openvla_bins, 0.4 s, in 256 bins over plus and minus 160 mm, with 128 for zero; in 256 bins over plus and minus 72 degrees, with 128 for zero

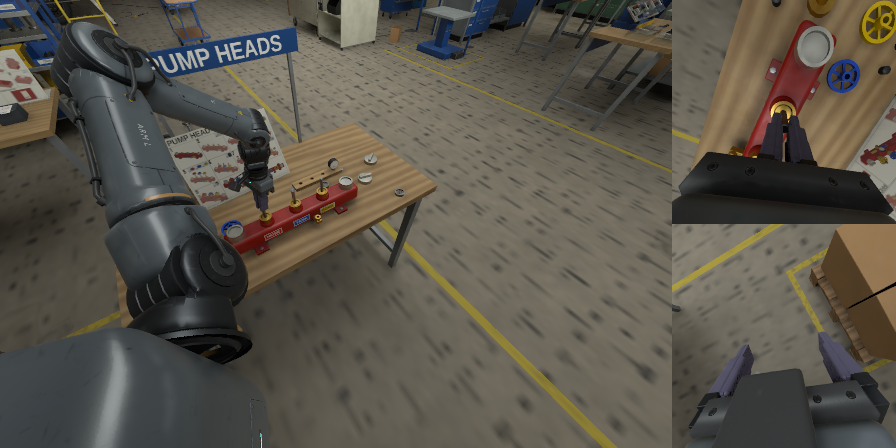R 239 650 437, 46 45 77, 26 76 -60, 94. L -254 -63 826, -10 70 71, -75 -52 41, 11. Base. Head 75 52. Camera 1594, 0 -62 -78

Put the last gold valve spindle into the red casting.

128 128 128 128 128 128 255 128 128 128 127 128 128 108 128 128 128 128 128
